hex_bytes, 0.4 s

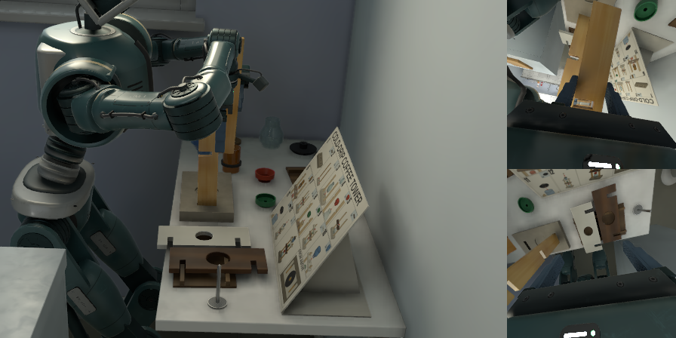R -37 591 1433, 0 100 0, 3 0 -100, 110. L -26 627 1733, 5 59 -81, 100 2 8, 49. Base. Camera 890, 3 42 91, 100 -6 0

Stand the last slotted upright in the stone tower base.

800800800800800800000855771822815792819A6B7FD7FA800
